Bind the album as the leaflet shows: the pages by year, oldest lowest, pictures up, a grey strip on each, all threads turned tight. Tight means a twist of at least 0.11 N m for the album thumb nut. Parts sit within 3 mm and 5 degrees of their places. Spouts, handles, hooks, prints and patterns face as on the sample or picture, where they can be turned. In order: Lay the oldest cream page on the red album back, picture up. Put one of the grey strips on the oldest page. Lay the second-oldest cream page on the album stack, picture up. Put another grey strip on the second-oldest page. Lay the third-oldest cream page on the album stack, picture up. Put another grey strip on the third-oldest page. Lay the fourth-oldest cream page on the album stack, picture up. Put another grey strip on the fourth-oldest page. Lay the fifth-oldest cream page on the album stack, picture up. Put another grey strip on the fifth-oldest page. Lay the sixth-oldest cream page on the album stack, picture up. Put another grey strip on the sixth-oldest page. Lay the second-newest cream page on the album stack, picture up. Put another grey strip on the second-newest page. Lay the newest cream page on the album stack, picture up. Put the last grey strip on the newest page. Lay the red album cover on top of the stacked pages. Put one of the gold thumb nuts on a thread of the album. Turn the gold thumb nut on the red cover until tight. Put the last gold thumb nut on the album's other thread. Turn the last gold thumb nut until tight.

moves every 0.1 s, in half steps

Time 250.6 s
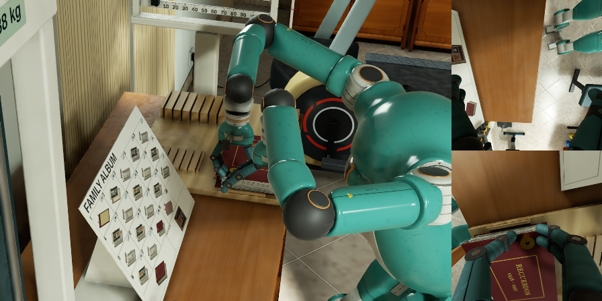C532 R518758641500600499402500519032t500474646i512523646m488523646e533692714 L538739588500600501599501486126t500600627i512399630m488400630e551695516

R505502520506392499500t500510497i500493499m500493499e502502504
R502504525506392499500t500516495i500488497m500488497e503502507
R499500513500392500500t500515494i500488496m500488496
R496500502500392500500t500494502i500505501m500505501
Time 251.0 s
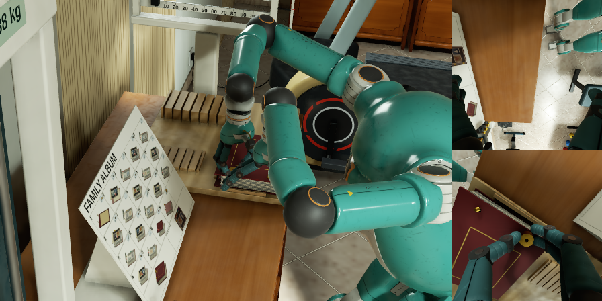C532 R520758644501600501418501443015t500483643i512512644m488518645e534693716 L538738589499600500599501485126t500600627i512399630m488400630e550695517

R492500501501392502500t500492503m500506502
R492498501501392502500t500492503
R495502502501394502500m500502501e498506501
R497502499500394500500
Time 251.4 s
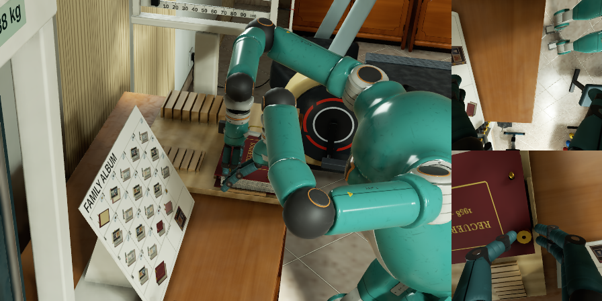C532 R519758644501600502484502401030t500475646i512521646m488523647e534695716 L538738589499600500599501485126t500600627i512399630m488400630e550695516

R497502497500394500500
R497502497498394501500t500500501e499504498
R497502499498396501500t500501500
R499504498500394500500
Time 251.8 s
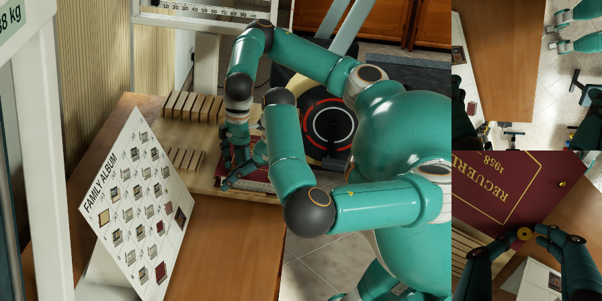C532 R518758644500600501559501419031t500475647i512521646m488523647e533696716 L538738588499600500599501486126t500600627i512399630m488400630e551695516

R499504498500394500500t500502499
R498502496500394500500e497506497
R499502498500394500500t500501499
R499502498500394500500
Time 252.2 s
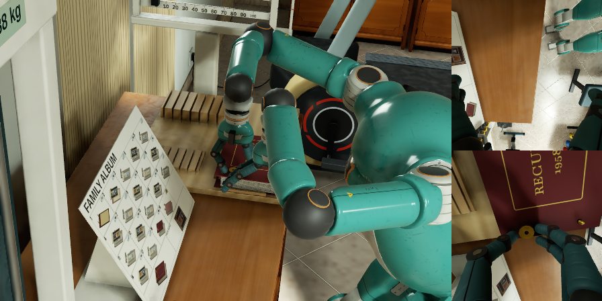C532 R518758643500600502599500484028t500477645i512521646m488522647e533698715 L538739588500600500599500485126t500600627i512399630m488400630e550696516

R501502502500394500500
R502500504500394500500e501502502
R500502500500394500500
R499502498500402500500t500503500i500497500m500497500
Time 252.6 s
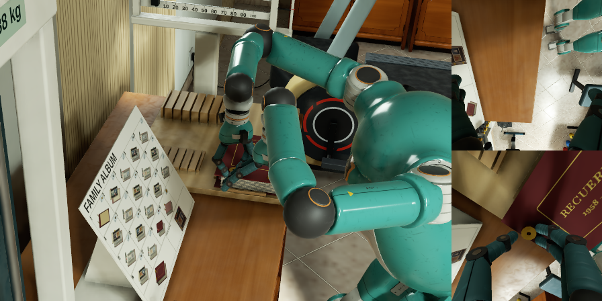C532 R519758644501600502581498559028t500477645i512522646m488521646e532700715 L538738589499600500599501485126t500600627i512399630m488400630e551695516

R499502498500438500500t500504500i500501500m500495500
hold
Rt500504500m500495500
R500500500500510500500t500504500m500499500
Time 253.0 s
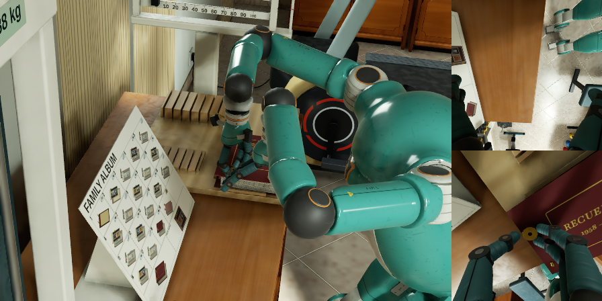C532 R519758644501600502561498579022t500481645i512523646m488518647e532701715 L538738588499600500599501485126t500600627i512399630m488400630e550695516

R500502500500546500500t500499500
R497502499500582500500t500503498i500496499m500496498e502488499
R498500501500598500500t500512495i500489497m500489496
R500500500498602501500t500520491i500484495m500484494
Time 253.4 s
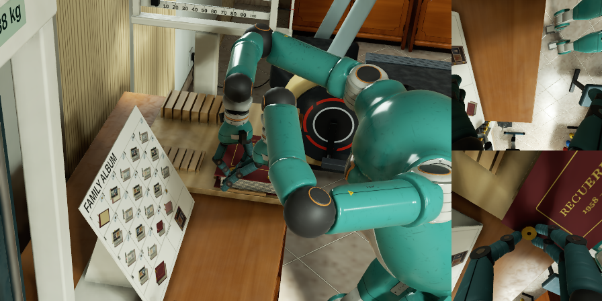C532 R518758644501600502592498539016t500485644i512521646m488514645e533699715 L538738588499600500599501485126t500600627i512399630m488400630e551695516

R500502500500602500500t500518492i500483495m500486495
R502500499500602500500t500518492i500484495m500489496
R503500501500602500500t500518492i500483495m500495499e502486499
R505500502499602498500t500519491i500483494m500498500
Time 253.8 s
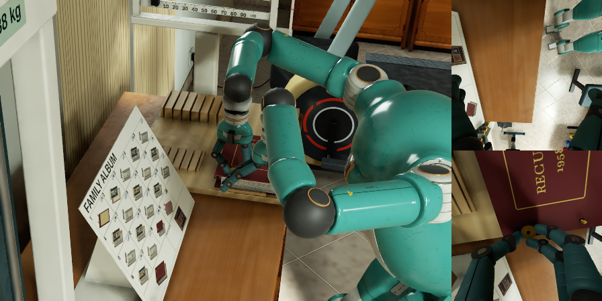C532 R518758644500600502594500465010t500486644i512520646m488506643e533698716 L538738588500600500599501485126t500600627i512399630m488400630e551695516

R504500500499602498500
R506500499500602500500
R505500498500600500500
R506500495499600498500e500488496
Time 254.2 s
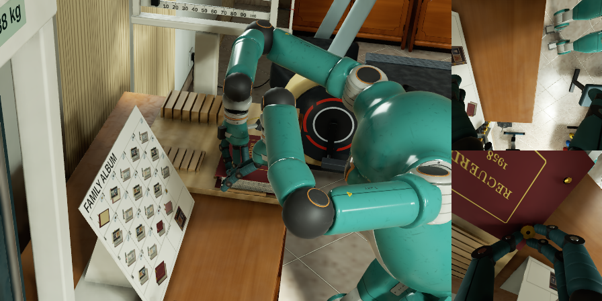C532 R518758645500600502551502414010t500486644i512519646m488506643e533697716 L538738589499600500599501485126t500600627i512399630m488400630e550695516

R504500494499602498500
R505502496499602498500
R504500494497600499500
R505500491498600501500
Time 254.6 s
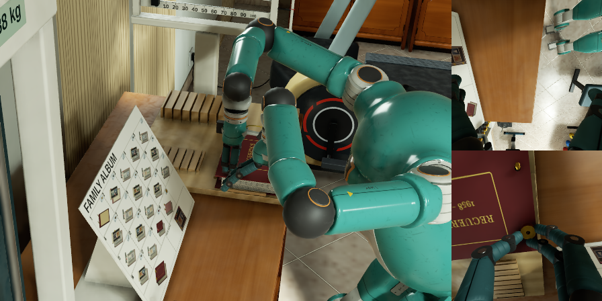C532 R518758646501600502469502405010t500486644i512519646m488506643e534695716 L538738589499600500599501485126t500600627i512399630m488400630e550695516

R505500491500602500500e498490496
R502500490500602500500m500499500e498488496
R501500488498602501500e502490495
R501500488498594501500e500490496
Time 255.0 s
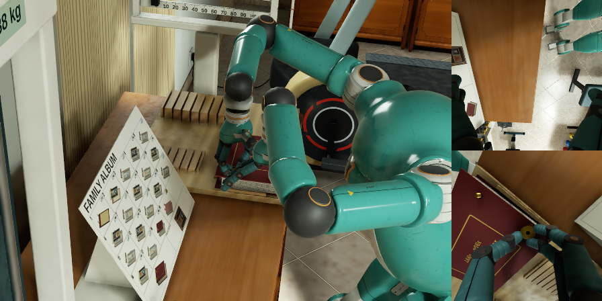C532 R519758646501600503417503444010t500485644i512519646m488506644e534693716 L538738589499600500599501485126t500600627i512399630m488400630e551695516

R499500487498560501500
R496500486498520501500
hold
hold
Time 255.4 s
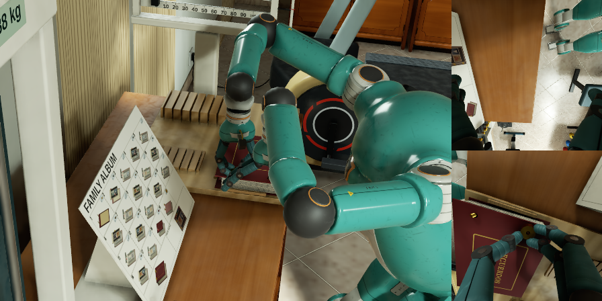C532 R520758646501600503403502477010t500485644i512519646m488506644e535692716 L538738589499600500599501485126t500600627i512399630m488400630e550695516

R496500486498546501500
R496500486498584501500
R496500486498562501500
R492500488498524501500
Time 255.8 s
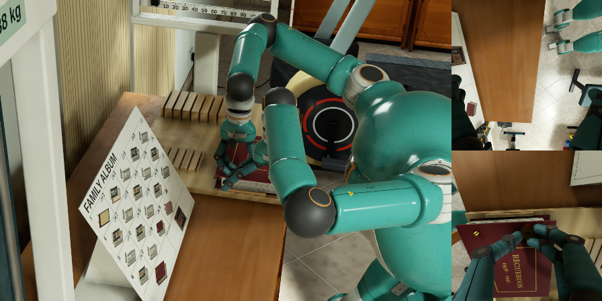C532 R520758646502600502401501516011t500486644i512519646m488508644e535692716 L538738589499600500599501485126t500600627i512399630m488400630e550695516

hold
hold
R493500490499546503500
R493500490499592503500e501488497
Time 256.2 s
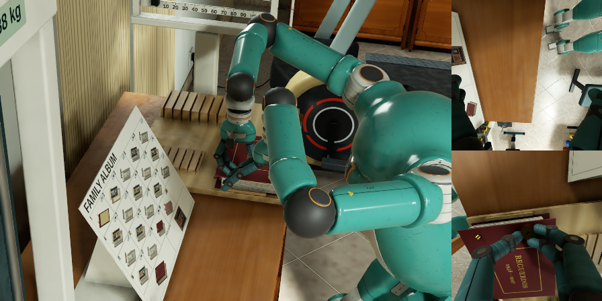C532 R520758646502600502402501522011t500485644i512519646m488508644e535692716 L538738589499600500599501485126t500600627i512399630m488400630e550695516

R491500491498610501500e501484493
R491502495498604501500t500520490i500485494m500494498
R490502498499566503500t500520490m500491497
hold
